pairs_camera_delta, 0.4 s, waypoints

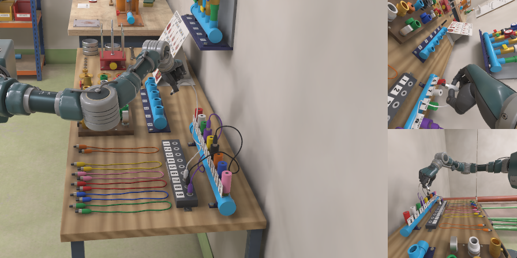R -54 -135 1776, 43 77 48, -8 -50 87, 2, tips 18 35 107, 18 58 109, 7 45 63, -10 43 56, -22 42 51. Base. Camera 915, 5 -90 -44

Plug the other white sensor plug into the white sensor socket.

position x=+98 y=-40 z=+24 rotation rx=+0.9 ry=+7.1 rz=-20.2 grip=-1 thumb thumb_x=+4 thumb_y=+28 thumb_z=-21 index index_x=+7 index_y=-27 index_z=-23 middle middle_x=+0 middle_y=-1 middle_z=+1 ring ring_x=+0 ring_y=-1 ring_z=+0 little little_x=+0 little_y=+0 little_z=+0 | base forward=+0 left=+0 turn_left=+0.0
